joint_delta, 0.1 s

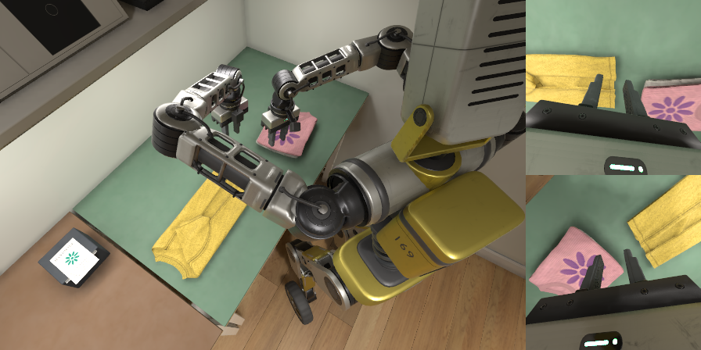R joints 94 -1 -102 82 -81 72 -109, 398 105 902, -4 11 -99, -17 98 12, 35. L joints 106 36 -121 87 -78 76 65, 491 228 903, -5 11 -99, 33 -94 -12, 35. Torso joints 395. Base. Camera -78 375 1595, 47 -21 -86, -44 -90 -2

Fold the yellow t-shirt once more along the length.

R494468510471505510434500 L503500498501503504540500 B500500500
